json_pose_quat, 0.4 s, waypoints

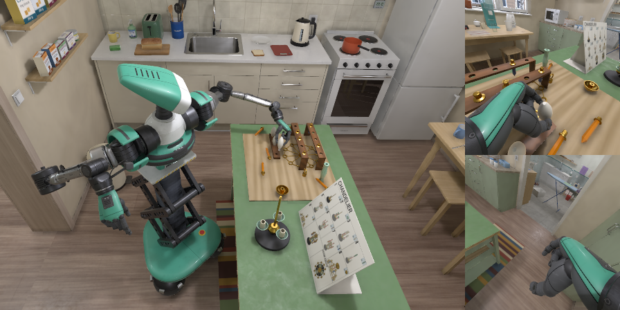R 328 -397 379, 12 22 -97, 87 -49 -1, 42, tips 15 8 124, 15 86 125, 6 44 75, -10 40 66, -21 39 59. L 280 617 111, 22 -63 -74, -93 -36 3, 17, tips 15 -24 124, 15 -68 125, 7 -44 65, -10 -41 58, -22 -40 53. Base. Camera 987 -622 1278, -48 55 -68, 73 68 4
{"right": {"position": [0.328, -0.397, 0.379], "rotation": [0.066, -0.858, -0.498, -0.106], "gripper": 0.042, "thumb": [0.015, 0.008, 0.124], "index": [0.015, 0.086, 0.125], "middle": [0.006, 0.044, 0.075], "ring": [-0.010, 0.040, 0.066], "little": [-0.021, 0.039, 0.059]}, "left": {"position": [0.280, 0.617, 0.111], "rotation": [0.214, 0.774, -0.523, 0.287], "gripper": 0.017, "thumb": [0.015, -0.024, 0.124], "index": [0.015, -0.068, 0.125], "middle": [0.007, -0.044, 0.065], "ring": [-0.010, -0.041, 0.058], "little": [-0.022, -0.040, 0.053]}, "base": [0.000, 0.000, 0.000]}

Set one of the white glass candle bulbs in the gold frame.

{"right": {"position": [0.329, -0.397, 0.379], "thumb": [0.015, 0.008, 0.125]}, "left": {"position": [0.340, 0.590, 0.165], "rotation": [0.221, 0.736, -0.586, 0.258], "gripper": 0.002, "thumb": [0.016, -0.042, 0.120], "index": [0.017, -0.051, 0.120], "middle": [0.007, -0.045, 0.063], "ring": [-0.010, -0.042, 0.056], "little": [-0.022, -0.042, 0.051]}}
